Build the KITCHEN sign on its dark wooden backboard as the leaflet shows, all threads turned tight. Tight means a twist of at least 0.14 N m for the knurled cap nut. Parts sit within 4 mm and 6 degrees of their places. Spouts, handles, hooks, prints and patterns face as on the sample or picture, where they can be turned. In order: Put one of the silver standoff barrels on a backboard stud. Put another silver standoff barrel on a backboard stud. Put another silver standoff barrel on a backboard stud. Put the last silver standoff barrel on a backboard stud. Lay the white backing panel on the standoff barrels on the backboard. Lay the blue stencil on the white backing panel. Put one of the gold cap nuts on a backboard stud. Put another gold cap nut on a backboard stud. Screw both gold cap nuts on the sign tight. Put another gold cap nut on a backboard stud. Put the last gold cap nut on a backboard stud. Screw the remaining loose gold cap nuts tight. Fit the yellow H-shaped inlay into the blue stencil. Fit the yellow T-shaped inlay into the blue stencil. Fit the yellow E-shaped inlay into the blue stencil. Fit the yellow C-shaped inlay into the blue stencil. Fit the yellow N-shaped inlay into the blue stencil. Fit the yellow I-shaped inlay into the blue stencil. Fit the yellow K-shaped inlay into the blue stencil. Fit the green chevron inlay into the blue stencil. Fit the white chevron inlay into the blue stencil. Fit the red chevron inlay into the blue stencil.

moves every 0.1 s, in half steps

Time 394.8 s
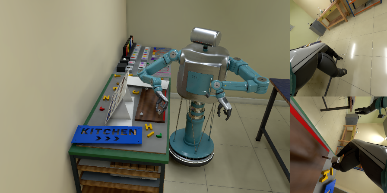C530 R531727587464571439587501450010t516529624i516563625m506545563e503705693 L636720561500600500436500577024t516481625i515426626m507457574e692667576

R500512500
R500514500
R500512500
R500508500
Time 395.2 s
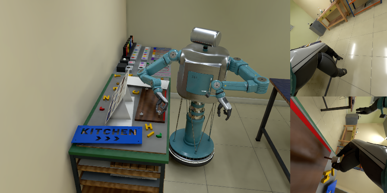C530 R531729587464571439587501450010t516529624i516563625m506545563e504705693 L636720561500600500436500577024t516481625i515426626m507457574e692667576

hold
hold
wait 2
R500508500
R500516500
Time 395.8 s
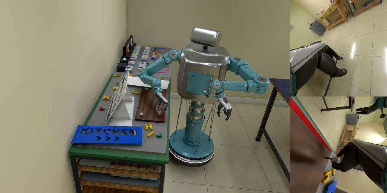C530 R531730587464571439587501450010t516529624i516563625m506545563e504706693 L636720561500600500436500577024t516481625i515426626m507457574e692667576

R500528500
R502534500
R500530500
R500520500
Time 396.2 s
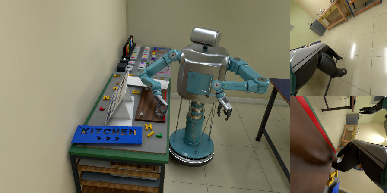C530 R532736588464571439587501450010t516529624i516563625m506545563e505708694 L636720561500600500436500577024t516481625i515426626m507457574e692667576

R500510500
R500506500
hold
hold
